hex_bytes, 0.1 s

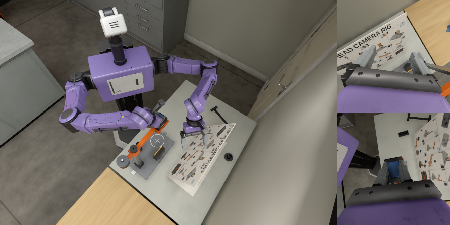R -3 803 408, 36 81 46, 80 -1 -60, 29. L 166 823 275, 11 84 -52, -98 1 -20, 94. Base. Camera 1166, 5 88 47, 100 -5 0

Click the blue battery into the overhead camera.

82B7FF7B27F580C7FCFFE800800800800800800010800800800
